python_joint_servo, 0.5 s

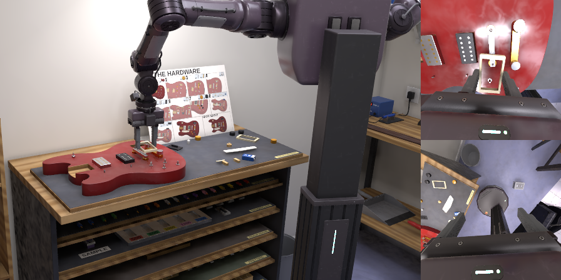R joints 157 53 -121 141 -77 43 -157, 306 -190 438, 0 1 -100, -51 -86 0, 110. L joints 72 113 -111 107 -52 -4 -82, 198 542 119, 0 -1 -100, 28 -96 1, 47. Torso joints 917. Base. Camera -1466 696 714, 92 -21 -32, -20 -98 5
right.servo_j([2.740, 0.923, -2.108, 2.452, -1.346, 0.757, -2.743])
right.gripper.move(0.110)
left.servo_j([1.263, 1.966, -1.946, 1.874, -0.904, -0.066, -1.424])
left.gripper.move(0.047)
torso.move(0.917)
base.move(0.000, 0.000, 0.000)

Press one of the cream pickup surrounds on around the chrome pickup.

right.servo_j([2.746, 0.923, -2.107, 2.447, -1.352, 0.765, -2.750])
left.servo_j([1.270, 1.836, -1.986, 1.375, -0.885, 0.202, -1.557])
left.gripper.move(0.037)
torso.move(0.914)
